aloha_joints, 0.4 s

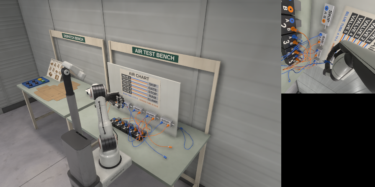R joints -61 18 105 -100 108 7, 467 247 1137, 14 -93 -35, 97 19 -13, 0, tips 26 51 155, 28 79 157, 9 64 89, -14 62 79, -32 60 72. Torso joints 547. Base. Camera -580 -872 2063, 67 58 -46, 65 -76 -2
[-1.071, 0.317, 1.831, -1.741, 1.884, 0.129, 0.00, 0.026, 0.051, 0.155, 0.028, 0.079, 0.157, 0.009, 0.064, 0.089, -0.014, 0.062, 0.079, -0.032, 0.060, 0.072, 0.547, 0.000, 0.000, 0.000]

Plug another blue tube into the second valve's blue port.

[-1.125, 0.555, 1.758, -1.828, 1.830, 0.408, 0.00, 0.028, 0.072, 0.143, 0.030, 0.059, 0.145, 0.009, 0.064, 0.089, -0.014, 0.062, 0.079, -0.031, 0.060, 0.072, 0.547, 0.000, 0.000, 0.000]
